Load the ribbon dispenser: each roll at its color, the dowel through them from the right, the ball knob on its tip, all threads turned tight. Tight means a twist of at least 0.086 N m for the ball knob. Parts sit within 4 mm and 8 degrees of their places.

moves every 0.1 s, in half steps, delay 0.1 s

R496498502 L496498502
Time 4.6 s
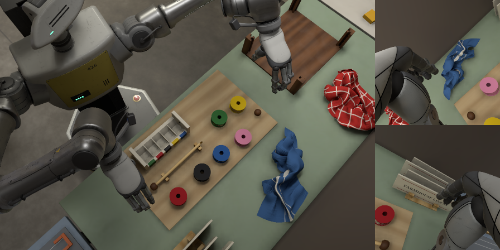C569 R469708288500600500555500417104t509490633i525612635m507613635r489613631e379679272 L560702371500600500445500583104t509510633i525388635m507387635r489387631e539702465

R496496502 L496496502
R497488499e502492499 L496488502e500488500
R497476499e502480499 L496476502e500478500
R496466502e502468499 L496464502e502466499
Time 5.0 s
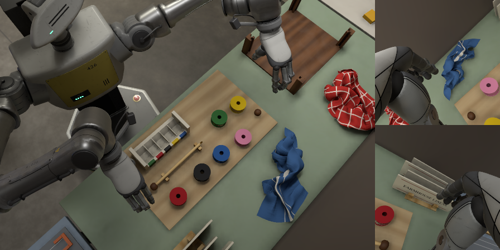C569 R469706288500600500556500417104t509490633i525612635m507613635r489613631e379678272 L560701371500600500445500583104t509510633i525388635m507387635r489387631e539701465

R496458502e502462499 L496456502e500456500
R496448502e503456501 L496448502e496446502
R497444499e504454503 L496444502e493438504
R497450499e503456501 L496450502e495446503
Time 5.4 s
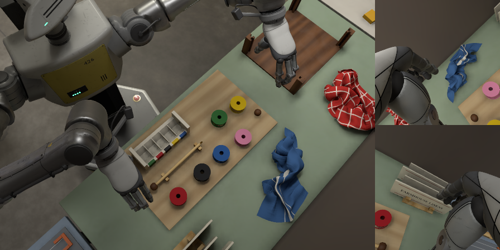C569 R469697288500600500555500417104t509490633i525612635m507613635r489613631e379670272 L560691371500600500445500583104t509510633i525388635m507387635r489387631e539692465

R496456502e502460499 L496454502e500456500
R496458502e502460499 L496458502e502458499
R496456502e502458499 L496456502e500456500
R496454500e502458499 L496454502e500454500
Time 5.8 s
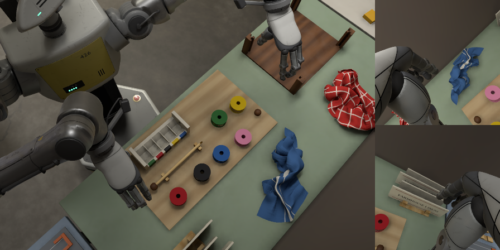C569 R469687288500600500555500417104t509490633i525612635m507613635r489613631e379660272 L560682371500600500445500583104t509510633i525388635m507387635r489387631e538681466

R496454500e502458499 L496454500e500454500
R496454500e503458501 L496454502e500454500
R496458502e503460501 L496458502e500460500
R498458501e504462500 L496458502e500458500
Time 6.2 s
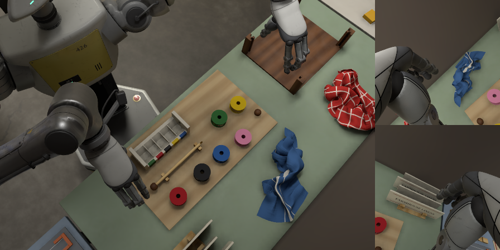C569 R469678288500600500555500417104t509490633i525612635m507613635r489613631e379650272 L560672371500600500445500583104t509510633i525388635m507387635r489387631e538671466

R498456501e504460500 L496458502e500458500
R496456500e502460499 L495456503e500458500
R496458500e502462499 L495458503e502460499
R496458502e502462499 L495458503e500458500
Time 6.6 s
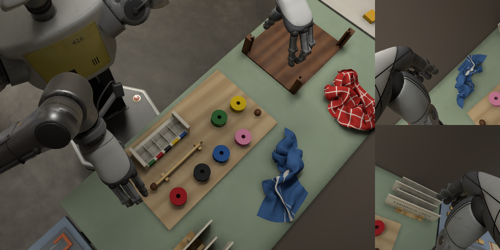C569 R469669288500600500555500417104t509490633i525612635m507613635r489613631e379642272 L560663371500600500445500583104t509510633i525388635m507387635r489387631e538663466

R496458502e504462500 L496458502e500458500
R496458502e503460501 L496456502e500456500
R496458500e502460499 L496456502e500458500
R496462500e502462499 L496462502e504466498
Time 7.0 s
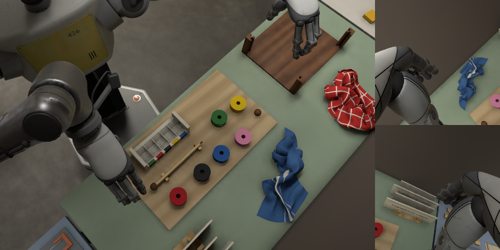C569 R469660288500600500555500417104t509490633i525612635m507613635r489613631e379633272 L560654371500600500445500583104t509510633i525388635m507387635r489387631e538654466

R496470500e503468496 L495472503e507478496
R498484501e503482496 L496484502e505488497
Le502494499
hold
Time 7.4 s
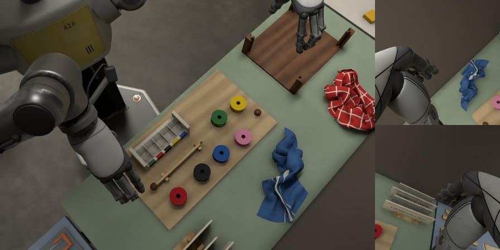C569 R469656288500600500556500417104t509490633i525612635m507613635r489613631e379626272 L561650371500600500445500583104t509510633i525388635m507387635r489387631e539649465

R496496500
hold
hold
B497501503
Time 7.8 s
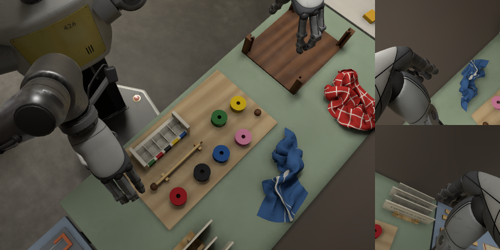C569 R469655288500600500555500417104t509490633i525612635m507613635r489613631e379626272 L560650371500600500445500583104t509510633i525388635m507387635r489387631e539649465

B487502513
B472505528
B458507542
B450508550
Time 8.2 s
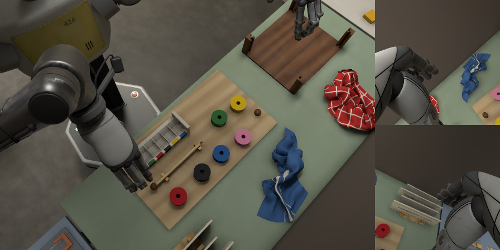C569 R473657297500600501560501420104t509490633i525612635m507613635r489613631e382626277 L560650385500600501440499580104t509510633i525388635m507387635r489387631e535649476

B451508549
B459507541
B473505527
L501502478
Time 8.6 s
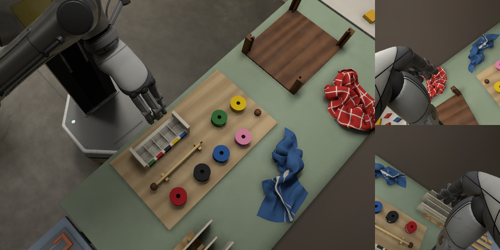C569 R477654331500600499570499429104t509490633i525612635m507613635r489613631e391626294 L551649429500600499430501572104t509510633i525388635m507387635r489387631e515649512

hold
hold
hold
hold
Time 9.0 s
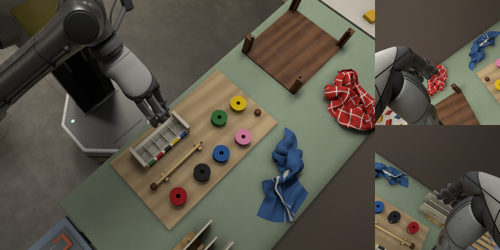C569 R479656327499600501570501429104t509490633i525612635m507613635r489613631e392626296 L552650427500600501430499571104t509510633i525388635m507387635r489387631e512649517

hold
hold
hold
hold
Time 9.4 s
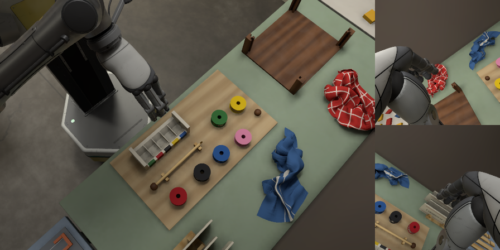C569 R478655330500600500571500429104t509490633i525612635m507613635r489613631e392626297 L551650430500600500430500571104t509510633i525388635m507387635r489387631e512649517

hold
hold
E488501
E462504
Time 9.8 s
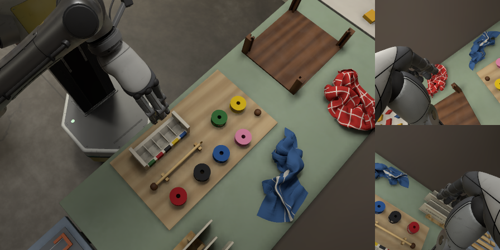C569 R478655329500600500571500429104t509490633i525612635m507613635r489613631e392626296 L551650429500600500430500571104t509510633i525388635m507387635r489387631e512649517

E433508
E416510
E421509
E446506
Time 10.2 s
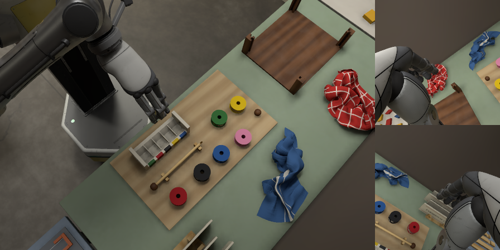C569 R478655329500600500571500429104t509490633i525612635m507613635r489613631e392626296 L551650429500600500430500571104t509510633i525388635m507387635r489387631e512649517

hold
hold
hold
hold
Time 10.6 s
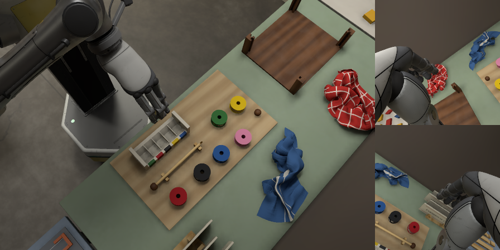C569 R478655329500600500571500429104t509490633i525612635m507613635r489613631e392626296 L551650429500600500430500571104t509510633i525388635m507387635r489387631e512649517

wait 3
Lr500502500
Lr499521500
Li501500500r499555485
Lr500563458
Lr501544444
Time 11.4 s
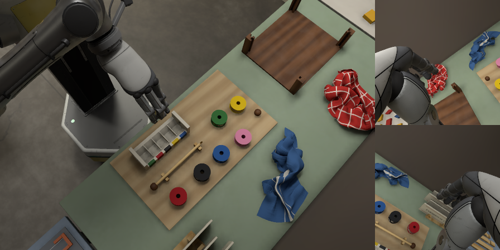C569 R478655329500600500571500429104t509490633i525612635m507613635r489613631e392626296 L551650429500600500430500571104t509510633i525388635m507387635r488413630e512649517

Lr502516457
hold
Lr501500494
Lr500500498
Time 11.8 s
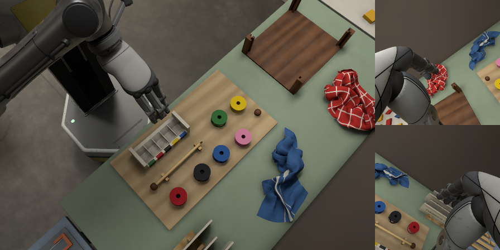C569 R478655329500600500571500429104t509490633i525612635m507613635r489613631e392626296 L551650429500600500430500571104t509510633i526388635m507387635r489457574e512649517

L499504498500498500500
L508518491498492501500
L520536480497484500500e509514495
L531558471494478500500e518528487
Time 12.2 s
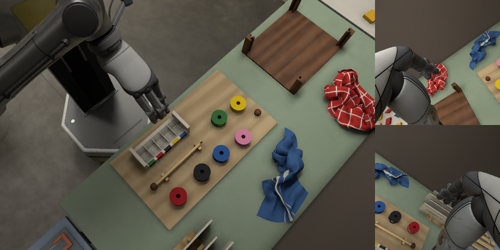C569 R478655329500600500571500429104t509490633i525612635m507613635r489613631e392626296 L552651428499600500428500569104t509510633i526388635m507387635r489457572e512649517

L536578459492472499500
L535596446490470498500
L526608435486470496500e526544478
L513620426482474497500e525546476
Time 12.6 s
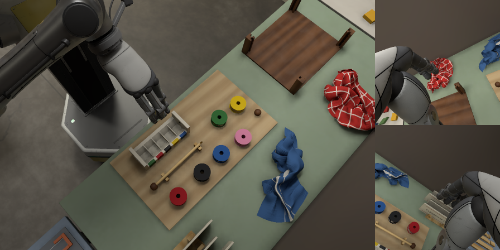C569 R478655329500600500571500429104t509490633i525612635m507613635r489613631e392626296 L560667419500600495416503554104t509510633i526388635m507387635r489457572e517656514

L494626416479478497500e528556471
L472628406472484498500e527558467
L447624398467490502500e526560462
L420616400464496507500e524562464
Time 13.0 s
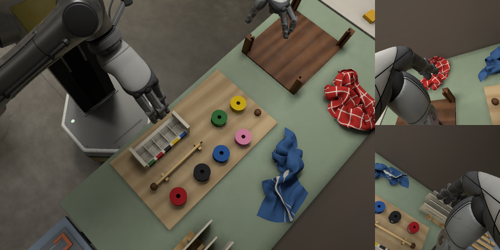C569 R478655329500600500571500429104t509490633i525612635m507613635r489613631e392626296 L561694401503598480408510539104t509510633i526388635m507387635r489457572e522666508

L397604404461502513500e521560461
L380588416462506517500e517554462
L374572429466510521500e514548464
L377556445471512525500e511538470
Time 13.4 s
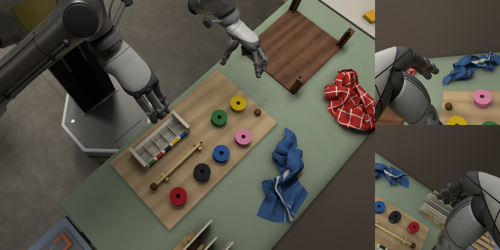C569 R478655329500600500571500429104t509490633i525612635m507613635r489613631e392626297 L541716380495590456407513535104t509510633i526388635m507387635r489457572e526677501

L390540460477512522500e508532475
L413528475483510517500e504526480
L443516486489506512500e504514489
L471506493494504508500
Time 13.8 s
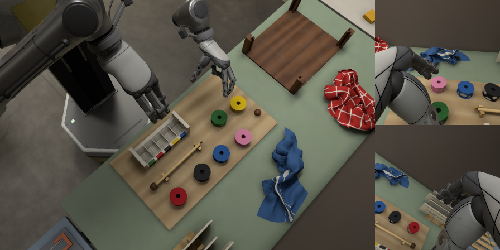C569 R478655329500600500571500429104t509490633i525612635m507613635r489613631e392626297 L518725370479579443409506540104t509510633i526388635m507387635r489457572e528684496

hold
hold
L498498501
hold
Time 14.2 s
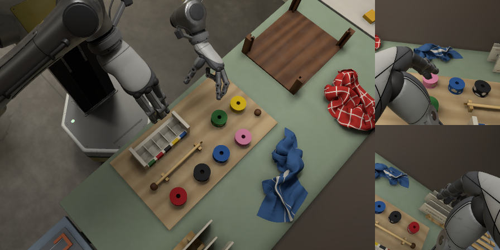C569 R478655329500600500571500429104t509490633i525612635m507613635r489613631e393626297 L515726369476577441409503542104t509510633i526388635m507387635r489457572e528685495

hold
hold
L496496501
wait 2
L494498500
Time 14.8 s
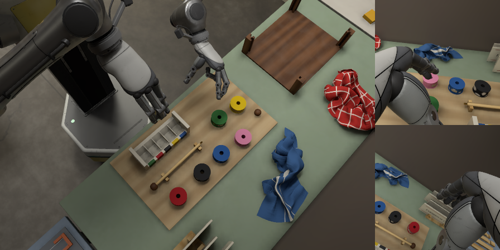C569 R478655329500600500571500429104t509490633i525612635m507613635r489613631e392626297 L515725370475577441409503542104t509510633i526388635m507387635r489457572e528685496

hold
Rr499489501
Rr499455493
Ri501500500r500437468
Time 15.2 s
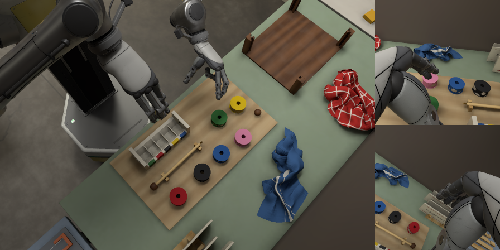C569 R478655329500600500571500429104t509490633i525612635m507613635r488606632e392626297 L514725370475577441409503542104t509510633i526388635m507387635r489457572e528685495

Rr501446443
Rr502475450
hold
Rr500500492
